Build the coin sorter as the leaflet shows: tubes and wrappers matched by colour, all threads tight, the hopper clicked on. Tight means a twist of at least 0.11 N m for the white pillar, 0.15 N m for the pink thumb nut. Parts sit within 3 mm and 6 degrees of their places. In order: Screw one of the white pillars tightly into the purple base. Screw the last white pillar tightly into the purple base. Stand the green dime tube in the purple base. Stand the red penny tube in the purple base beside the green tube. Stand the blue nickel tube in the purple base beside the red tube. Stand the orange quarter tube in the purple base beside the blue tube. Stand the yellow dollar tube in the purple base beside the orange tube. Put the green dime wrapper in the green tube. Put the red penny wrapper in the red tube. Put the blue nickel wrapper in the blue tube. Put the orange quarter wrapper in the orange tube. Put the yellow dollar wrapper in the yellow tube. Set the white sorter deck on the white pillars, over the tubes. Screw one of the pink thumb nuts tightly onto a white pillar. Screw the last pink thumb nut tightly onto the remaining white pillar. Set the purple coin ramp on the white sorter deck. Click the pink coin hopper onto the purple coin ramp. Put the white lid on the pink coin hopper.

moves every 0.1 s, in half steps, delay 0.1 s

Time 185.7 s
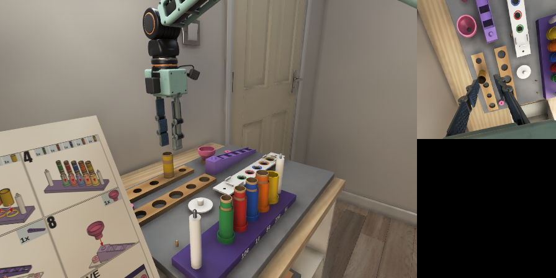C519 R474553399501600499575499433043e536461339

R490508506
hold
hold
hold
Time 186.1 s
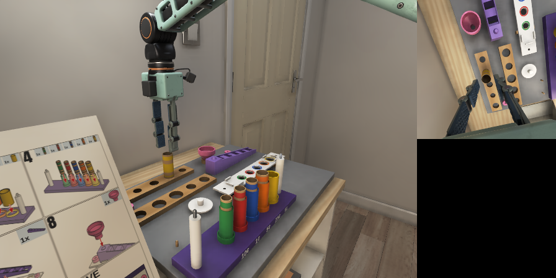C519 R472555400501600500575500433043e535465341

hold
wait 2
R501506503500510500500
R501514503500520500500
R502526501500518500500
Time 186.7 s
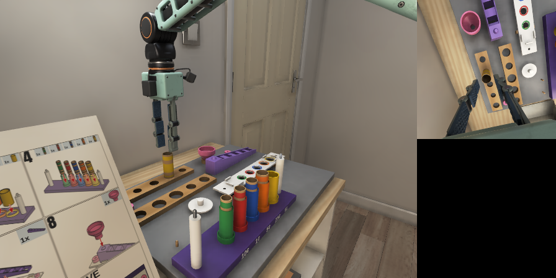C519 R472555400500600500573500431043e535465341

R500532500500512500500
R499528502
R500518500500502500485
R500508500
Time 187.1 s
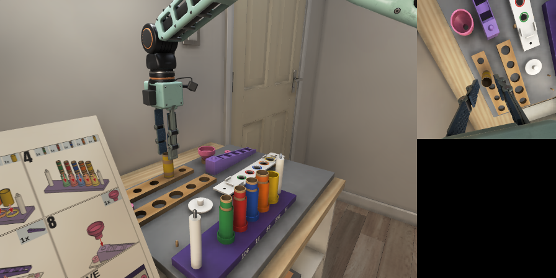C519 R472561400500600500566500424043e533467341

R500502500
hold
hold
hold
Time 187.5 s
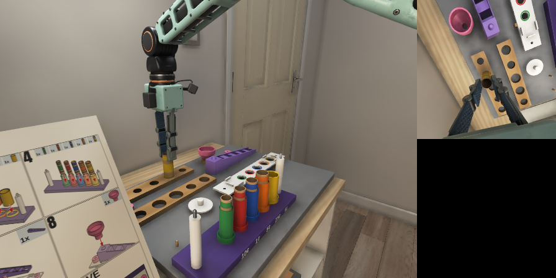C519 R473562400500600500565500424028e533467342

R500486500
R503472499
R518462492
R540460480500498500500
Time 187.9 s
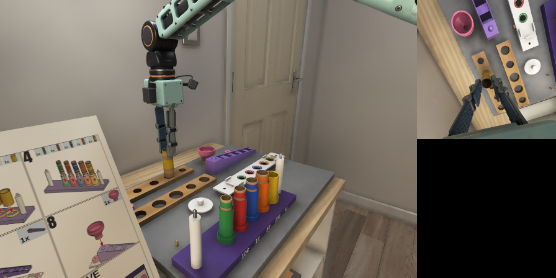C519 R473558400500600500565500424028e534466341

R564452466500496500500
R587446456500494500500e557404448
R599446452501494498500
R602450446501494498500
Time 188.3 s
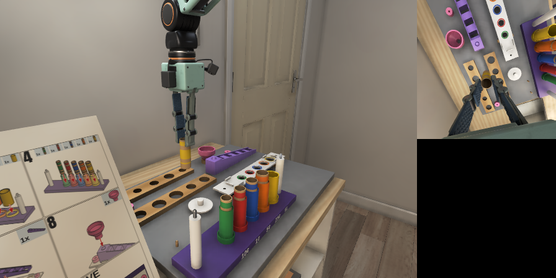C519 R489548393499600501568501426028e543449333

R603454447498494499500
R606456447498494499500
R608462448499492497500
R610468444499492497500
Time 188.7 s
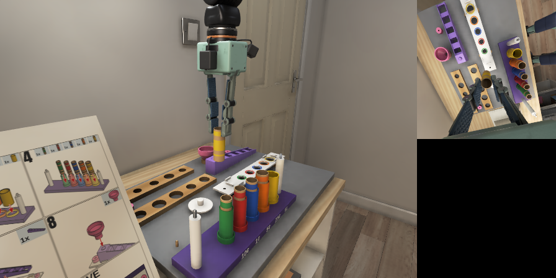C519 R511538381499600501571502430028e562431322

R606480447499494497500
R600496453499494497500
R573516467499494497500
R542530481
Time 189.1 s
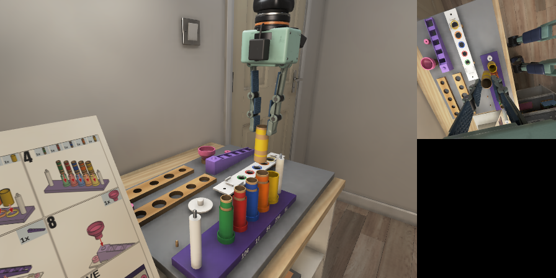C519 R533535370499600502575502433028e582422311

R517532491
R505522499
R500510500
R500504500
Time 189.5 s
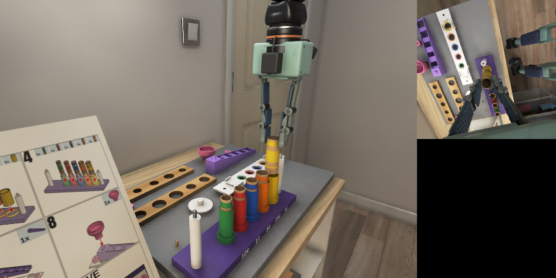C519 R537541368500600501575501434028e584421311

hold
R500500500
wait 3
R500506500
R500516500498500499500
R500532500
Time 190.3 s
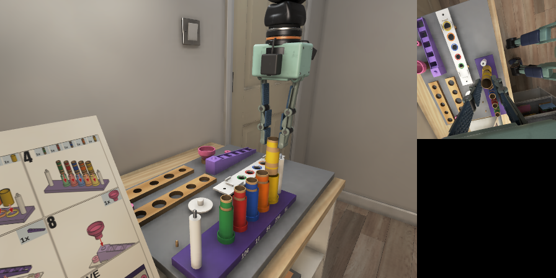C519 R537541368500600501575501434028e583422311

R499546502
R500556500
R500558500
R500544500
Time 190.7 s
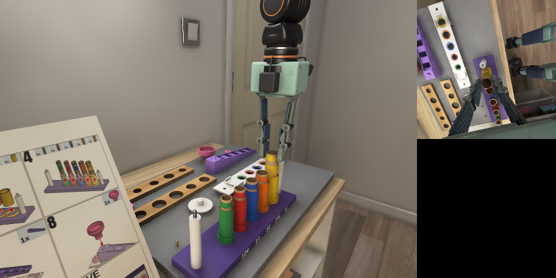C519 R537551368501600500575500434028e578424315

R500528500e478508506
R500512500
hold
hold
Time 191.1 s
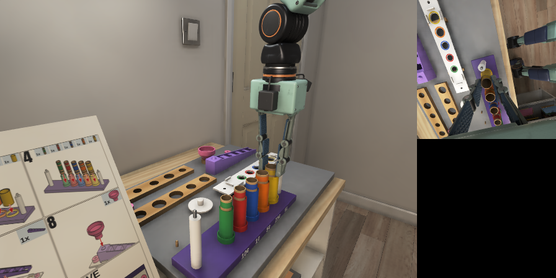C519 R537557368501600500575500434028e573425317

R500500500500500500510
hold
hold
hold
R500498500
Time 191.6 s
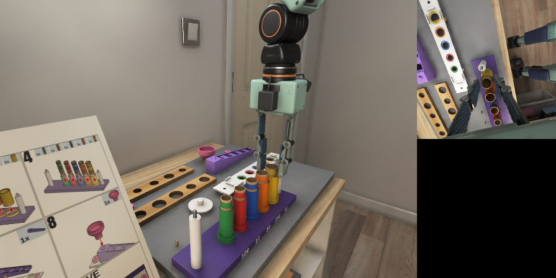C519 R537557368501600501575500434038e573425317

R500486500
R500470504
R499452521
R498444543500500500528
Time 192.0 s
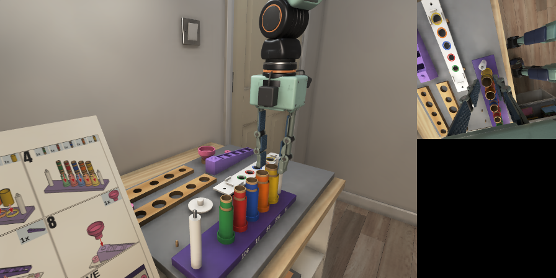C519 R537554369500600501575500434038e575424316

R495456579
R494482604
R493514614
R494538608
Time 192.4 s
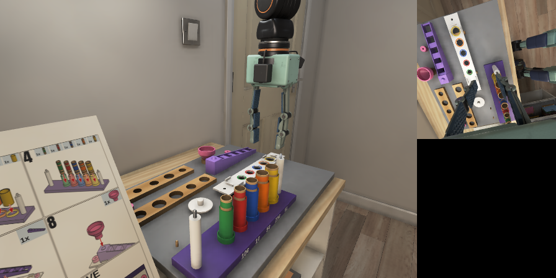C519 R536545384500600500575500434059e573426321

R496564593500500500500
R496582574
R496584546
R497572524
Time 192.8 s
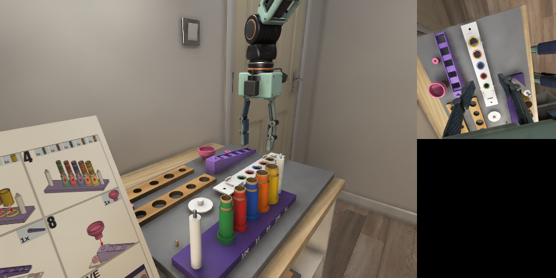C519 R535558404501600499575498434066e562438338

R499550509e483522520
R499530502e489512507
R500514500e495504501
hold
